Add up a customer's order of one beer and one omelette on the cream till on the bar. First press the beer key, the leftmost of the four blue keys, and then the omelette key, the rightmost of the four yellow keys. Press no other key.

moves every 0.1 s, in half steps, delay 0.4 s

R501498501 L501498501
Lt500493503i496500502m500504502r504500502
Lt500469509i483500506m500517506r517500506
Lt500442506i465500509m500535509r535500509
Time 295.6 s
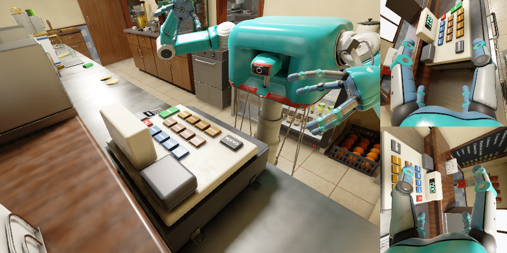C536 R486522431480536409407463506126t500427623i572500623m500572623r428500623e461558509 L555558340416549525530502595126t500573623i573500623m500427623r427500623e633595338

Lt500424491i455500506m500545506r545500506
Lt500435480i460500502m500540502r540500502
Li474500499m500526499r526500499
hold
Lt500496497m500504499
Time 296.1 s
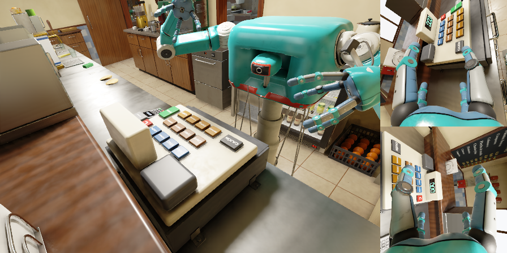C536 R486522431480536409407463506126t500427623i572500623m500572623r428500623e461558509 L555558340416549525530502595068t500530632i551500631m500449631r449500631e633595338

Lt500496497m500505499
L487500505
L463504509499498499500t500496496m500503500
L435510515497496497500
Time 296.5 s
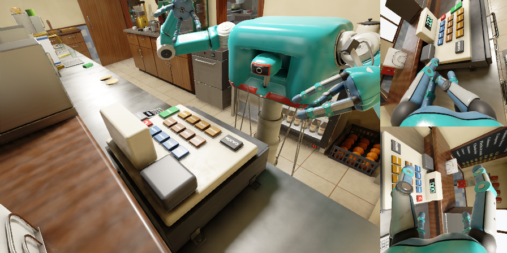C536 R486522431480536409407463506126t500427623i572500623m500572623r428500623e461558509 L555558340416549525530502595000t500482615i519500631m500476632r481500631e633595338

L417514520497494497500t500497497m500505499
L409518523497492497500t500495496m500508498
L409518523497492497500t500495496m500507498
L409518523494492497500m500504499
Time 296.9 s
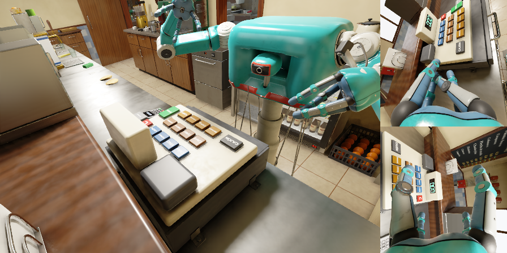C536 R486522431480536409407463506126t500427623i572500623m500572623r428500623e461558509 L550559341417550524529503596000t500482615i518500631m500474632r482500631e629595338

L407520522494492497500m500501499
L409522523496490496500e427498518
L409522523496490496500t500497497m500502499e430498521
L409524523496490496500m500503499
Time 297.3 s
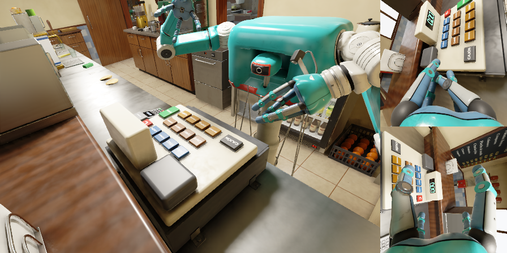C536 R486522431480536409407463506126t500427623i572500623m500572623r428500623e461558509 L530563346417552518524504597000t500482615i518500631m500477631r482500631e616593338

L410526522494490497500m500504500
L411530523494490497500t500497497m500504500
L411532523494488494500t500496497
L418532521494488494500m500503499
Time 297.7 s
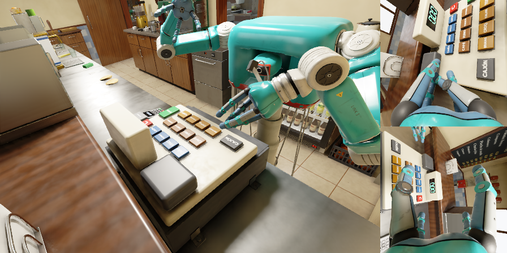C536 R486522431480536409407463506126t500427623i572500623m500572623r428500623e461558509 L509569350418556511517507598000t500481614i518500631m500476631r482500631e601592342

L431532520494488494500
L449528515494488494500t500497498
L466518509494492497500t500498498
L483510506497496500500
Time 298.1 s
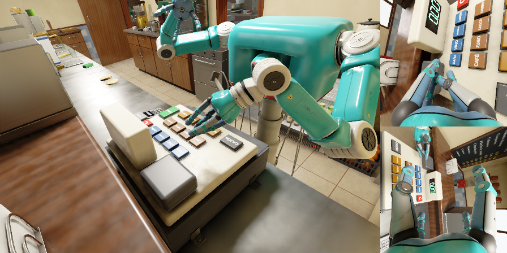C536 R486522431480536409407463506126t500427623i572500623m500572623r428500623e461558509 L490576354419559502510510599000t500481614i518500631m500476631r482500631e587590349

L494502503
Lt500496496m500504499
Lt500495496
Lt500495495
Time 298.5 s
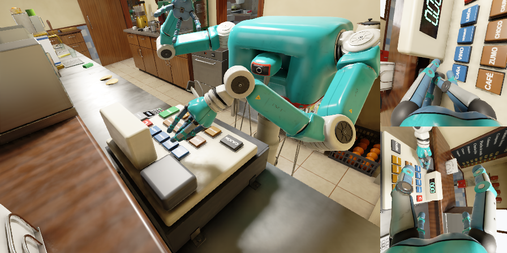C536 R486522431480536409407463506126t500427623i572500623m500572623r428500623e461558509 L479582357421561494503514599000t500480613i518500631m500476631r482500631e581589353

Lt500496496
Lt500497497
L504494501t500496496
hold
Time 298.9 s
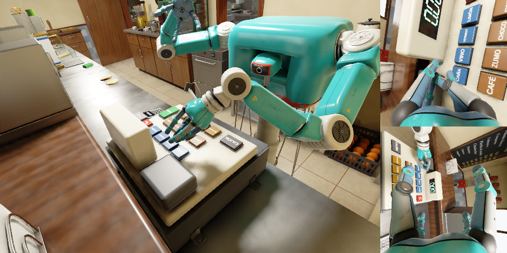C536 R486522431480536409407463506126t500427623i572500623m500572623r428500623e461558509 L479582357421561494503514599000t500479613i518500631m500476631r482500631e581589353

hold
L501500501
L501512499500498500500t500496496m500504499
L501526499t500498498
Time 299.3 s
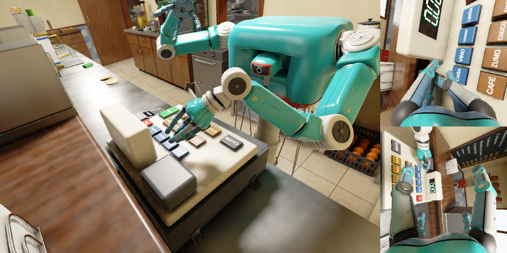C536 R486522431480536409407463506126t500427623i572500623m500572623r428500623e461558509 L479582357421561494503514599000t500479612i518500631m500475631r482500631e581589353

L501532499t500496496m500503499
L501532501t500498498
L503532503t500495495
L501528501t500498498
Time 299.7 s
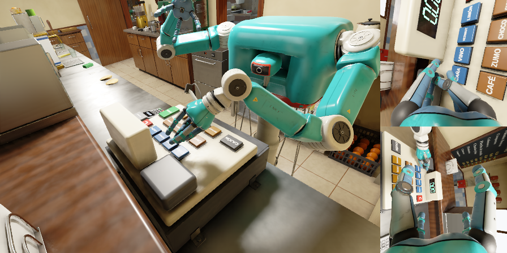C536 R486522431480536409407463506126t500427623i572500623m500572623r428500623e461558509 L479585356421561493502514599000t500479612i518500631m500476630r482500631e582591353

L501496501t500496495
L500462506500500497500t500498498m500504500
L500444523
L502442544
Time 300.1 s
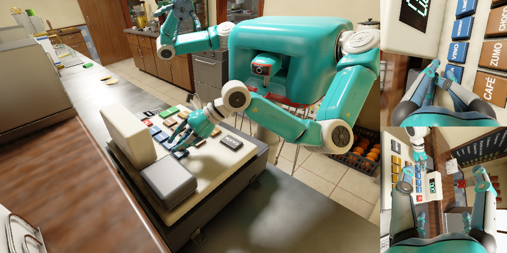C536 R486522431480536409407463506126t500427623i572500623m500572623r428500623e461558509 L479592356421561493502514599000t500479612i518500631m500475630r484500630e584595355

L504454573m500503499e472482512
L505468596
L505480607500500497500
L505488610m500503500
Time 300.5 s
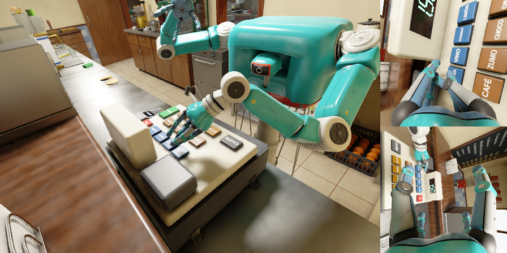C536 R486522431480536409407463506126t500427623i572500623m500572623r428500623e461558509 L479583361422562493502514599000t500479612i518500631m500475631r482500631e580590355

L505496610
L505504607
L505508599
L505510585501500499500e480502539
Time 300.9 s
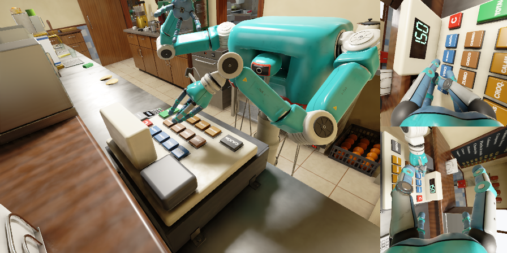C536 R486522431480536409407463506126t500427623i572500623m500572623r428500623e461558509 L480579383423563493502514599000t500479612i518500631m500475630r482500631e573589362

L504510559
L502508538
L502506518
L502500507
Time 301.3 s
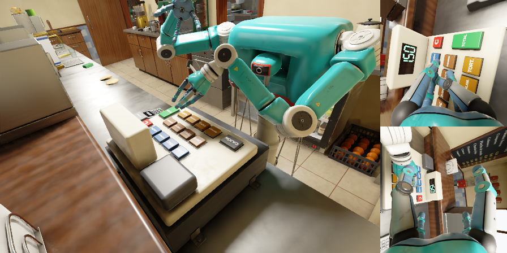C536 R486522431480536409407463506126t500427623i572500623m500572623r428500623e461558509 L481581404423563493502513599000t500479612i518500631m500475631r482500631e567591372

hold
hold
L500516503499502499500
L499532504m500503499
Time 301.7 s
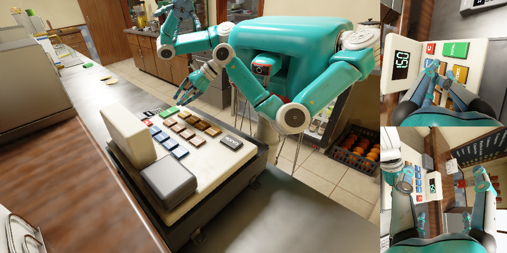C536 R486522431480536409407463506126t500427623i572500623m500572623r428500623e461558509 L481583409423564493502513599000t500479612i518500631m500475631r482500631e566591374

L500536503
L501532501
L501532501m500503499
L501528501
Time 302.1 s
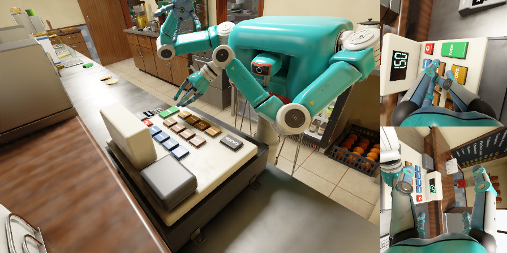C536 R486522431480536409407463506126t500427623i572500623m500572623r428500623e461558509 L481586409423564494503514599000t500479612i518500631m500475631r482500631e567593375

L501496501
L501462501m500503500e487480493
L504440501500500503500
L510428501499500504500
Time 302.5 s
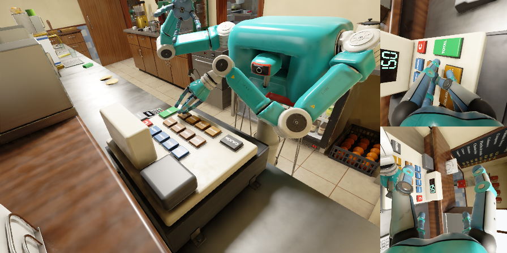C536 R486522431480536409407463506126t500427623i572500623m500572623r428500623e461558509 L481593409423564494503514599000t500479612i518500631m500475630r486500630e570597375

L521418504499500507500
L534412505499500507500
L543418505500500506500e486466492
L544430503499500504500
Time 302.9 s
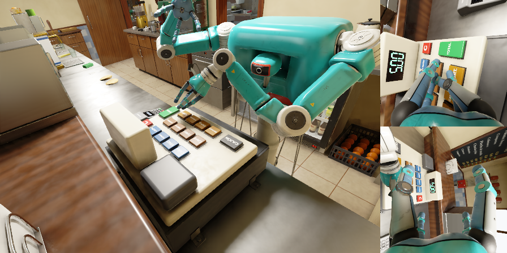C536 R486522431480536409407463506126t500427623i572500623m500572623r428500623e461558509 L482583409422563493503514599000t500479612i518500631m500475631r483500631e567592374

L538448503500500503500
L530464504500500503500
L517480502
hold
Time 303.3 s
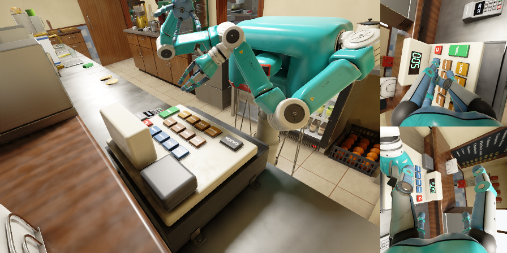C536 R486522431480536409407463506126t500427623i572500623m500572623r428500623e461558509 L490566410420559493502515599000t500479612i518500631m500475631r482500631e564585373

L501496501
hold
hold
hold
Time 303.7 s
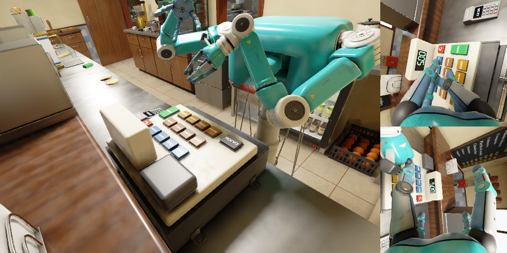C536 R486522431480536409407463506126t500427623i572500623m500572623r428500623e461558509 L494561410419558493502515599000t500479612i518500631m500475631r482500631e563583373

hold
hold
hold
hold
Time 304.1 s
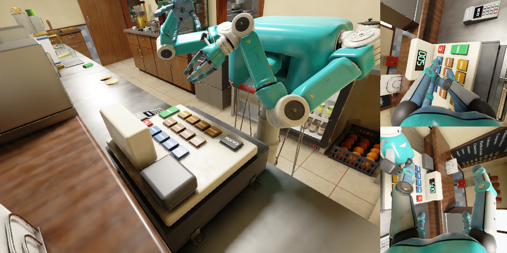C536 R486522431480536409407463506126t500427623i572500623m500572623r428500623e461558509 L494561410419558493502515599000t500479612i518500631m500475631r482500631e563583373

Lt500498498m500503499
hold
hold
hold
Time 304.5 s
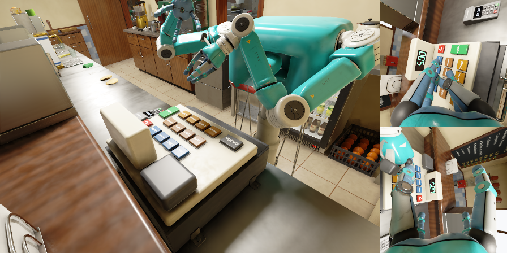C536 R486522431480536409407463506126t500427623i572500623m500572623r428500623e461558509 L494561411419558493502515599000t500479612i518500631m500475631r482500631e563583373

hold
hold
Lm500503499
hold
hold
Lm500503500
Lt500498498
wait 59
Lm500503499
hold
hold
Lt500499499
hold
Lt500498498
Lt500499499m500503500
Lt500498498
Lt500499499
Lt500498498
hold
hold
hold
hold
hold
hold
hold
hold
hold
hold
hold
hold
hold
hold
hold
hold
hold
hold
Lt500499499
Lt500498498
Lt500498499
Lt500498498
hold
Lt500496496
Lt500498498
Lm500503499
hold
hold
Lt500499499
Lt500498498
Lt500499499
Lt500498498
Lt500499499
Lt500498498
Lt500499499
Lt500498498
Lt500499499
Lt500498498
Lt500499499
Lt500498498
Lt500499499m500503500
Lt500498498
Lt500499499
Lt500498498
Lt500498499
Lt500498498
hold
hold
hold
Lt500499499
Lt500498498
Lt500499499
Lt500498498
Lt500498499
Lt500498498
hold
hold
Lt500499499
Lt500498498
Lt500499499
Lt500498498
Lt500499499
Lt500498498
Lt500498499
Lt500498498
done
